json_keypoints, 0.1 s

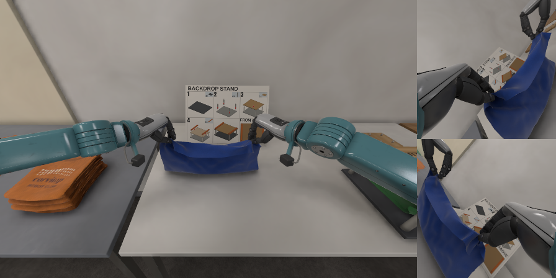R 614 -144 207, 46 26 -85, 72 44 53, 0, tips 15 36 124, 18 49 125, 5 41 122. L 614 124 206, 46 -27 -84, -72 44 -54, 0, tips 15 -38 125, 21 -51 126, 4 -48 126. Base. Head 0 36. Camera 185 0 507, 81 0 -58, 0 -100 0
{"right": {"points": [558.1, -175.7, 308.3, 606.5, -148.3, 201.5, 621.0, -139.6, 212.2], "thumb": [14.6, 35.9, 124.4], "index": [17.8, 48.9, 124.9], "middle": [4.9, 41.2, 122.3]}, "left": {"points": [558.6, 156.3, 307.6, 607.1, 128.3, 201.0, 621.4, 119.4, 211.8], "thumb": [14.6, -38.0, 125.3], "index": [21.3, -50.9, 125.6], "middle": [4.1, -48.2, 125.9]}, "base": [0.0, 0.0, 0.000], "head": [-0.001, 0.620]}

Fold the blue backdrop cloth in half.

{"right": {"points": [531.8, -170.3, 276.3, 566.1, -148.9, 162.8, 581.5, -138.3, 171.4], "thumb": [16.8, 53.7, 118.0], "index": [19.3, 36.9, 119.9], "middle": [4.9, 40.4, 122.1]}, "left": {"points": [533.4, 150.7, 276.3, 567.9, 129.1, 163.0, 582.9, 118.7, 171.3], "thumb": [16.7, -60.6, 116.4], "index": [19.8, -38.4, 120.3], "middle": [4.8, -40.6, 121.8]}, "base": [0.1, -0.1, 0.000]}
